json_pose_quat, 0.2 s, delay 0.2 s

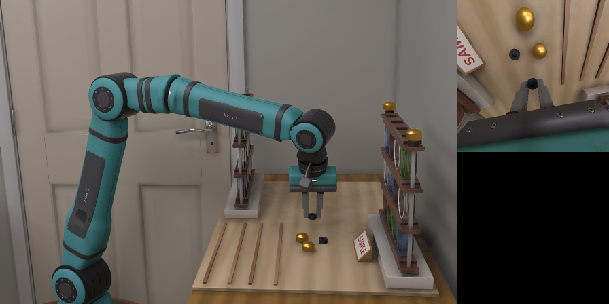R 773 -44 68, -6 26 -97, -97 -23 0, 20. Camera 1047 -1423 560, -32 92 -23, 95 33 -3
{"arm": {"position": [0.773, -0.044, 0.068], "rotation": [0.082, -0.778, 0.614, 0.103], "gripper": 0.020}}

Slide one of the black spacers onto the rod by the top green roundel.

{"arm": {"position": [0.704, -0.020, 0.184], "rotation": [0.082, -0.778, 0.614, 0.104], "gripper": 0.000}}
